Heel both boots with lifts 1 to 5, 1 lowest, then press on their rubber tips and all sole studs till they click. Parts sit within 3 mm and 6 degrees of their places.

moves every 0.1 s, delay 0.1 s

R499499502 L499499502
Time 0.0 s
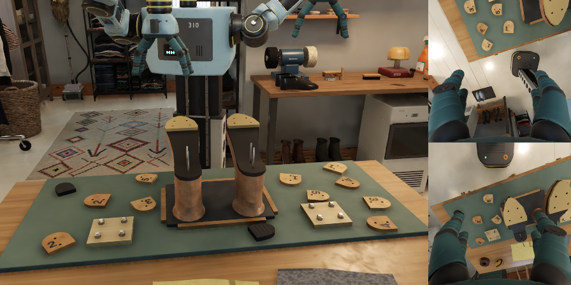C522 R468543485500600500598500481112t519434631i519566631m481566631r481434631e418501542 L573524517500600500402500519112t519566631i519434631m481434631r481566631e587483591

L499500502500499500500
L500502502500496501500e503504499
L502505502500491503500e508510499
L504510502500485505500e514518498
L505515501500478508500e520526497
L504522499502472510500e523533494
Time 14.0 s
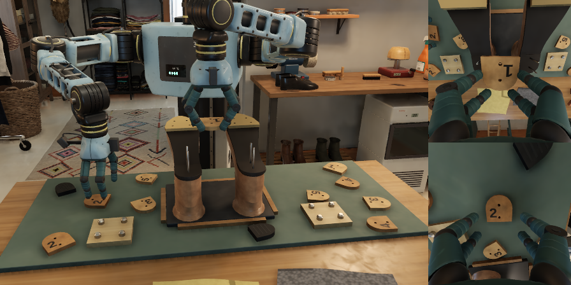C522 R430608456500600500505500600067t519458631i519541631m481541631r481459631e386538517 L499561437500600502600499509054t519536631i519465631m481478629r481522629e553524488

L472519481
L486519491498499500500
L495514497
hold
L501503501
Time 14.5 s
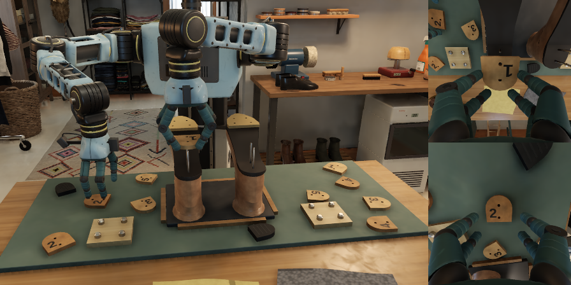C522 R430608457500600500505500600067t519458631i519541631m481541631r481459631e385538517 L486569428501600501599499512054t519536631i519465631m481478629r481522629e535526486

hold
hold
hold
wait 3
L502500502
hold
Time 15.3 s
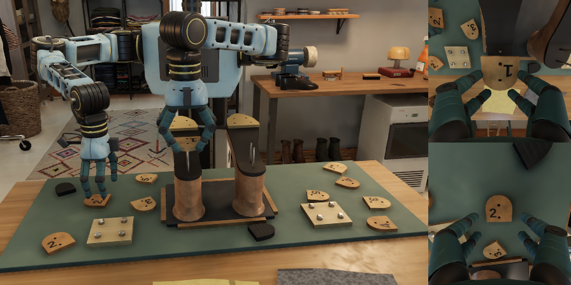C522 R430608457500600500505500600067t519458631i519541631m481541631r481459631e385538517 L486569428500600500599500512054t519536631i519465631m481478629r481522629e535527486

hold
hold
L501500506
L500501511500499500500
L499505513
L499509512
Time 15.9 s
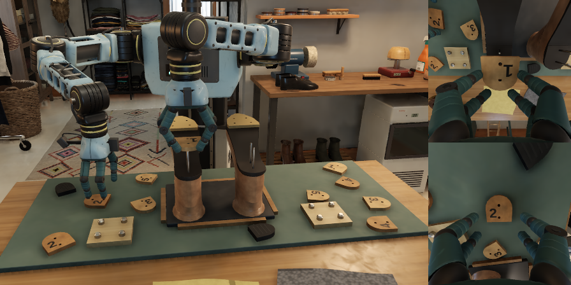C522 R430608457500600500505500600067t519458631i519541631m481541631r481459631e385538517 L487570429500600500599500512054t519536631i519465631m481478629r481522629e537527486

L500512508
L501512505
hold
hold
hold
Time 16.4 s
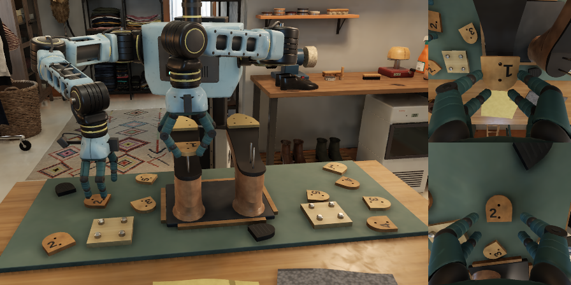C522 R430608457500600500505500600067t519458631i519541631m481541631r481459631e385538517 L486574432500600500599500513054t519536631i519465631m481478629r481522629e540529486

hold
L501505502
L501511502
L501519501
L501523501
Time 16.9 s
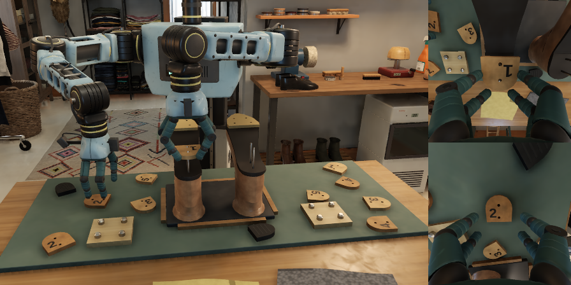C522 R430608457500600500505500600067t519458631i519541631m481541631r481459631e385538517 L486577432500600500599500513054t519536631i519465631m481478629r481522629e541530486

L501523501
L501520502t500493499i500510499
L500513502t500498500i500504500
Lt500501500i500499500m500499500r500501500
L500495501t500504500i500497500m500496500r500503500
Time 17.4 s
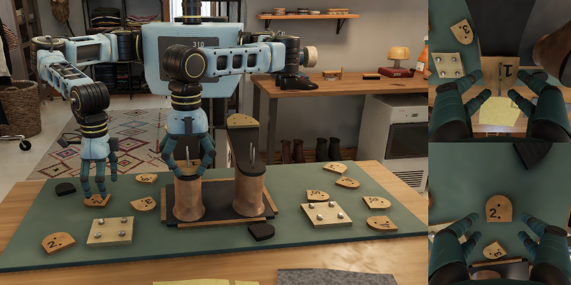C522 R430608457500600500505500600067t519458631i519541631m481541631r481459631e385538517 L486585432501600500599499513055t519536631i519464631m481478629r481522629e542534485

L502483502t500501500i500499500m500499500r500501500
L508468506500501501500t500502500i500498500m500497500r500503500
L517458513500503500500t500508500i500492500m500484501r500517501
L534455524500506500500t500505500i500494500m500483501r500518501e539479507
L549460534500509500500m500485501r500515501e556482512
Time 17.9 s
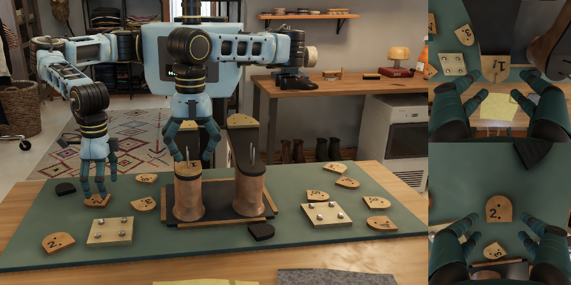C522 R430608457500600500505500600067t519458631i519541631m481541631r481459631e385538517 L489575434500600500599500511067t519542631i519459631m481468630r481531630e545530486

L561470542500511500500
L566480546501512500500
L568489548501513500500
L569494548501514499500r500501500
L569499548501515499500
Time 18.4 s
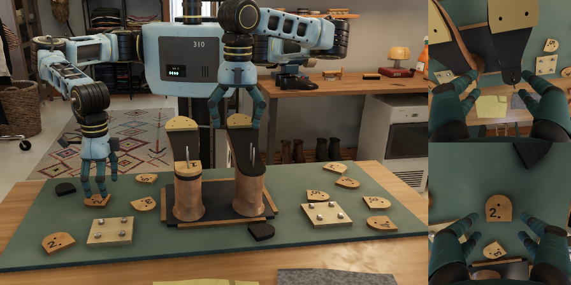C522 R431608457500600500505500600067t519458631i519541631m481541631r481459631e385538517 L515564452499600499600501494070t519543631i519457631m481458631r481542631e573526495

L568504548502515499500
L568508548502516499500
L567511548502516499500
L567515547502516499500
L566518547502516499500
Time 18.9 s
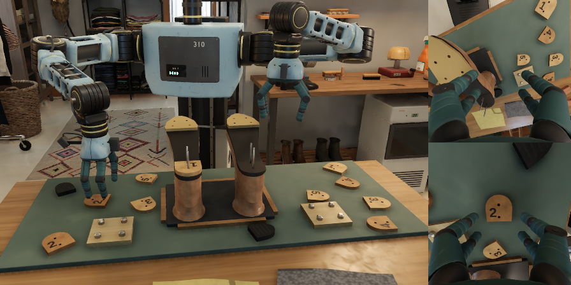C522 R431608457500600500505500600067t519458631i519541631m481541631r481459631e386538517 L545567471499600499596500471070t519543631i519457631m481458631r481542631e599532517

L565522546501516499500
L564526546501515499500
L563530545501515499500e507522580
L561535544501514499500e499522580
L557542542501514499500e491519574
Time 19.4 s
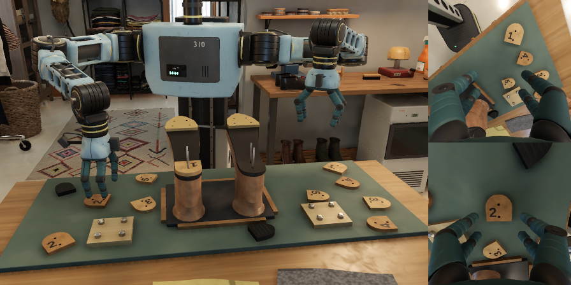C522 R431608457500600500505500600067t519458631i519541631m481541631r481459631e386539517 L570576488499600499588500453070t519543631i519457631m481458631r481542631e609541551

L553548539501513499500e486511568
L544552533501511499500e485505554
L535553526500509499500e486503539
L523547517500506499500e491501522
L514539511500504498500e495499513
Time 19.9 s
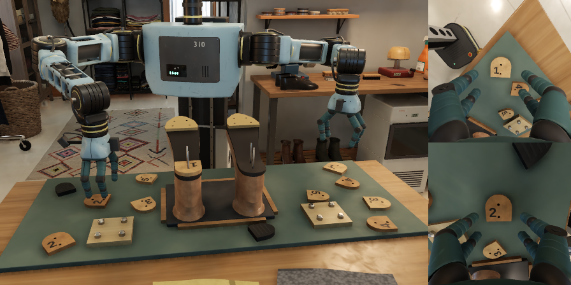C522 R431608457500600500505500600067t519458631i519541631m481541631r481459631e386539517 L592598504499600500577501437070t519543631i519457631m481458631r481542631e604547579

L506527506500503499500e498500504
L502517504
L500508502
hold
hold
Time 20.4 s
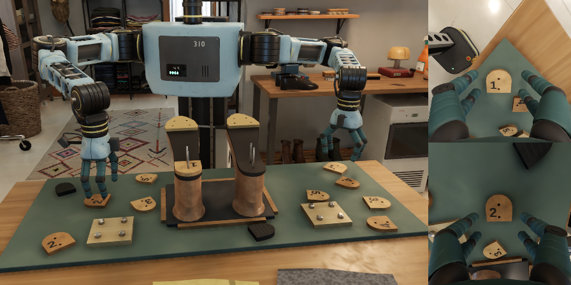C522 R431608457500600500505500600067t519458631i519541631m481541631r481459631e386538517 L595608506499600500575500434070t519543631i519457631m481458631r481542631e603547582

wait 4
L498499501
hold
hold
hold
R500504501500499500500t500501500 L498504501t500499500i500502500m500502500r500498500
R500510501 L498510501500499500500i500501500m500501500r500500501
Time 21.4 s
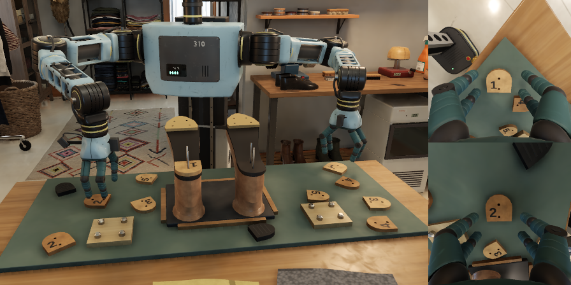C522 R431608457500600500505500600067t519458631i519541631m481541631r481459631e386538517 L595608506500600500575500434070t519543631i519457631m481458631r481542631e603547582

R500518500 L498518501
R500523500500499500500 L498522501
R500523500 L498521500
R500519501t500506500i500494500m500494500r500506500 L498517501t500494500i500506500m500506500r500495499e501504496
R499511501t500512500i500488500m500488500r500512500 L499510502t500488500i500512500m500512500r500489499e500504498
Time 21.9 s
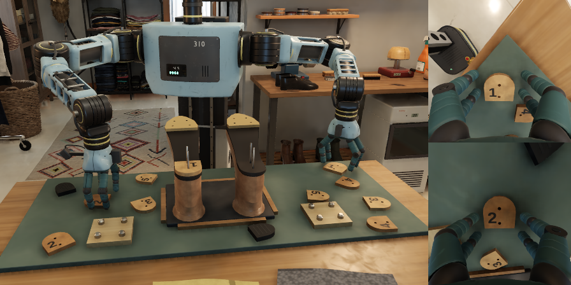C522 R431616456500600501504499600066t519459631i519541631m481541631r481459631e387542516 L594616505499600500576501435068t519542631i519458631m481458631r481542632e604546580

Rt500512500i500488500m500488500r500512500 Lt500488500i500512500m500512500r500489500
Rt500512500i500488500m500488500r500512500 L499502502t500488500i500512500m500511500r500488500
Rt500501500i500497500m500498500r500501500 Lt500499500i500502500m500503500r500497500
Rt500504499i500492499m500496499r500504499 Lt500499499i500506499m500508499r500491499
Rt500506499i500490499m500495499r500505499 Lt500498499i500509498m500511498r500489498
Ri500490498m500496499
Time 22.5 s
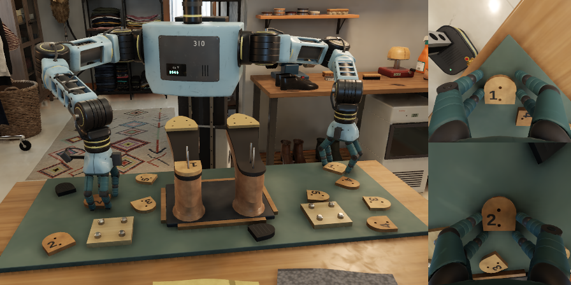C522 R431617456500600500504500600053t519465631i519533631m481530631r481471631e388543516 L594618506500600500576500435051t519532631i519466631m481465631r481537631e604547580

Rt500509499i500488498m500493499r500506499
Rt500510499i500487498m500494499 Li500502500
hold
hold
R499501501 L500501500
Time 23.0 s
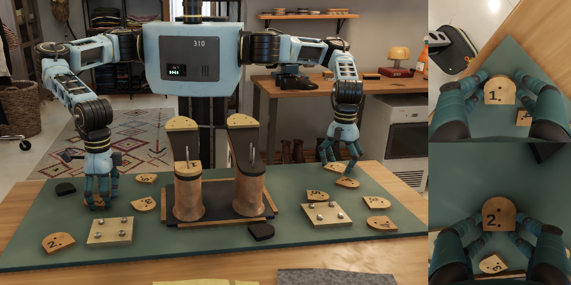C522 R431618456500600500504500600052t519465631i519533631m481522629r481479630e388543516 L594618506499600500576500435041t519531630i519474630m481465631r481536631e604547580

R499496501 L500495500
R499489501 L499487500
R499481501 L493472496500504499500
R500476502 L486460491500509499500
R499481503 L474453480500520500500e510498475
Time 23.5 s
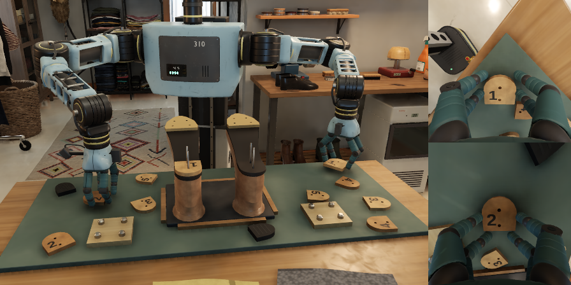C522 R431615456500600500504500600052t519466631i519533631m481521629r481479629e387542516 L594614505500600500575500434040t519530630i519474630m481465631r481536631e604547580

Re500493500 L464451470500530500500e514498459
L456452462500540500500e515496443
L452454459500545500500e512492433
L450457459500549500500e507488428
L450459459500551501500e501485427
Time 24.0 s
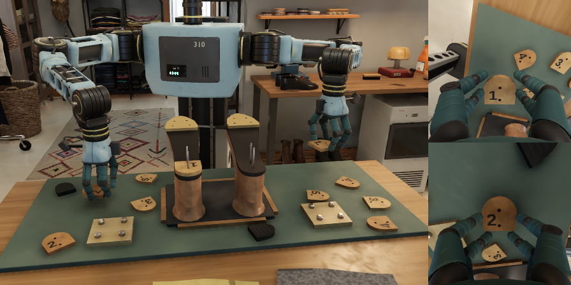C522 R431610456500600500504500600052t519466631i519533631m481521629r481479629e386539517 L577592490501600500533500406040t519530630i519474630m481465631r481536631e609545563

L450461460500552501500
L451464460500552501500
L451466460499551501500
L450468459499551501500
L448470458499551501500
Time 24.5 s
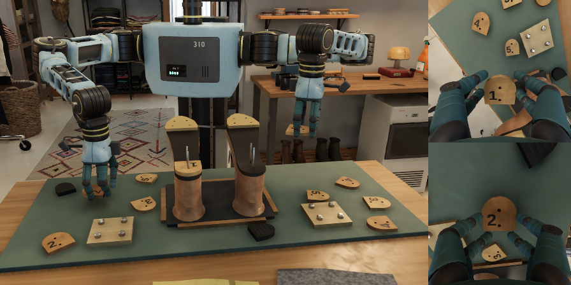C522 R431610456500600500504500600052t519466631i519533631m481521629r481479629e386539517 L559578474500600501465501406040t519530630i519474630m481465631r481536631e606537532

L447471456499551500500e462476440
L445474454499549500500
L445477454499546500500
L447485457499540501500
R500499501 L453494462499532501500
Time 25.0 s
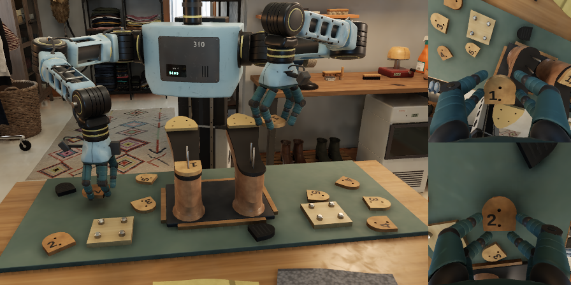C522 R431610456500600500504500600052t519466631i519533631m481521629r481479629e386539517 L534565453501600501408501461040t519530630i519474630m481465631r481536631e589528506

L465505471498522501500
L477513480498514500500
L489514490
L496512496
hold
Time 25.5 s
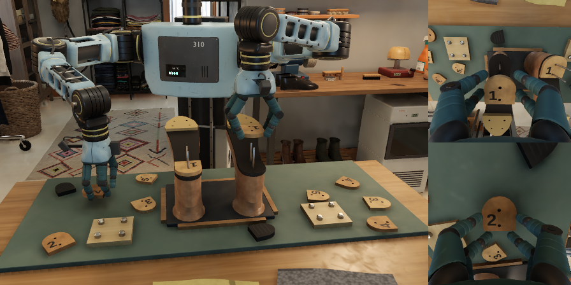C522 R431610456500600500504500600052t519466631i519533631m481521629r481479629e386539517 L521568442501600500401501487040t519530630i519474630m481465631r481536631e575527495

L500503501
hold
L500500501500500500500
hold
hold
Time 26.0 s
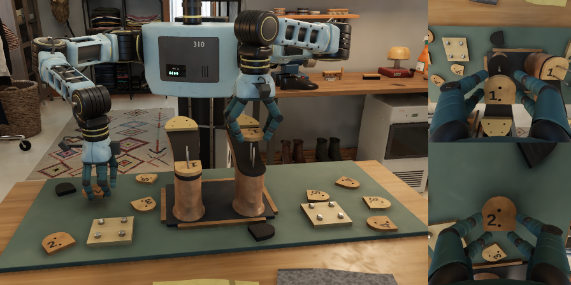C522 R431610456500600500504500600052t519466631i519533631m481521629r481479629e386539517 L521569442500600500401500487040t519530630i519474630m481465631r481536631e575528495

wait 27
R497493503 L500500496500501500500
R493484505 L501501490
R485469510 L502505486500502500500
R476457516 L502509486
R467446522 L502511491
